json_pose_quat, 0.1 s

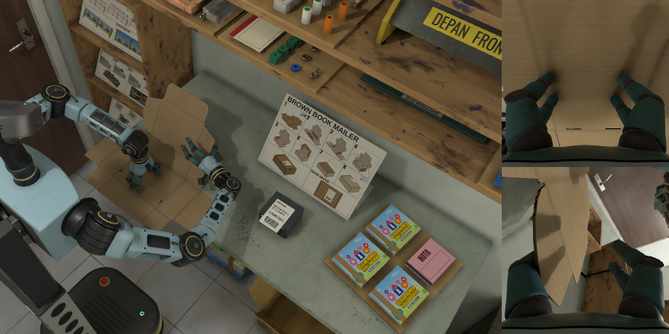R 581 -107 155, 28 96 10, -78 17 60, 74, tips 18 -44 131, 19 45 131, -19 45 132, -19 -46 131. L 413 6 16, 0 0 -100, 100 0 0, 86, tips 19 52 131, 19 -51 131, -19 -51 131, -19 48 131. Base. Camera -183 -880 1541, 48 33 -82, 61 -79 4
{"right": {"position": [0.581, -0.107, 0.155], "rotation": [0.421, -0.213, 0.638, 0.609], "gripper": 0.074, "thumb": [0.018, -0.044, 0.131], "index": [0.019, 0.045, 0.131], "middle": [-0.019, 0.045, 0.132], "ring": [-0.019, -0.046, 0.131]}, "left": {"position": [0.413, 0.006, 0.016], "rotation": [0.001, 0.706, 0.708, -0.001], "gripper": 0.086, "thumb": [0.019, 0.052, 0.131], "index": [0.019, -0.051, 0.131], "middle": [-0.019, -0.051, 0.131], "ring": [-0.019, 0.048, 0.131]}, "base": [0.000, 0.000, 0.000]}

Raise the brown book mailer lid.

{"right": {"position": [0.624, -0.104, 0.132], "rotation": [0.367, -0.069, 0.683, 0.628], "thumb": [0.018, -0.044, 0.130], "index": [0.019, 0.046, 0.131], "ring": [-0.019, -0.046, 0.132]}, "left": {"position": [0.413, 0.007, 0.008], "rotation": [0.002, 0.706, 0.708, 0.003], "gripper": 0.087, "ring": [-0.019, 0.052, 0.131]}}
